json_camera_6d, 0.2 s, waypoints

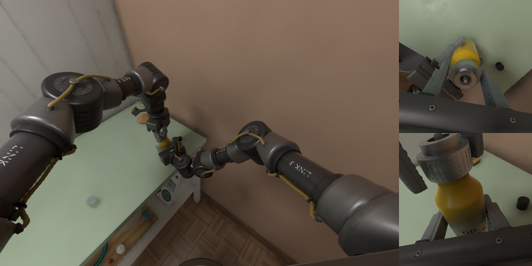R -173 58 812, -57 -35 74, 80 -44 41, 53. L -167 10 747, 0 68 73, 28 -70 66, 51. Base. Camera 701, 0 -68 -73
{"right": {"position": [-0.173, 0.058, 0.812], "rotation": [-0.181, -0.829, -0.529, 0.801, -0.437, 0.410], "gripper": 0.053}, "left": {"position": [-0.167, 0.010, 0.747], "rotation": [-0.959, -0.205, 0.197, 0.284, -0.700, 0.655], "gripper": 0.051}, "base": [0.000, 0.000, 0.000]}

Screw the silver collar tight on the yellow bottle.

{"right": {"position": [-0.174, 0.059, 0.812], "rotation": [-0.182, -0.829, -0.529, 0.801, -0.437, 0.410], "gripper": 0.043}, "left": {"position": [-0.167, 0.011, 0.746], "rotation": [-0.985, 0.129, -0.115, -0.173, -0.719, 0.674], "gripper": 0.051}, "base": [0.000, 0.000, 0.000]}
